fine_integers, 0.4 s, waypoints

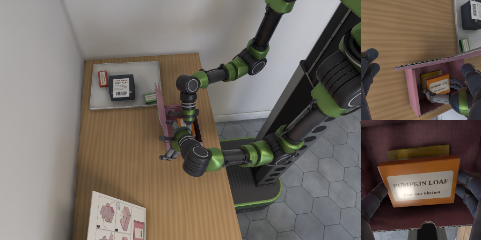R 430 -9 59, 2 0 -100, -1 -100 0, 95, tips 0 -56 146, 12 56 147, -12 56 147. L 535 122 204, 40 -44 -80, -21 -90 38, 121, tips 0 70 145, 12 -68 146, -12 -68 146. Base. Camera 589 595 1123, -11 -52 -85, -99 14 4
42992,-910,5891,31382,-84,247,9462,0,-5604,14563,1152,5561,14675,-1152,5576,14674,53532,12196,20449,26246,-1696,6252,12054,0,6953,14506,1152,-6781,14640,-1151,-6840,14621,0,0,0

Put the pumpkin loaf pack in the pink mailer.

42991,-882,3755,31439,-111,278,8012,0,-3960,14660,1152,4125,14760,-1151,4130,14762,53556,12204,20435,26252,-1700,6251,12019,0,6912,14492,1151,-6815,14631,-1151,-6837,14602,3,5,1
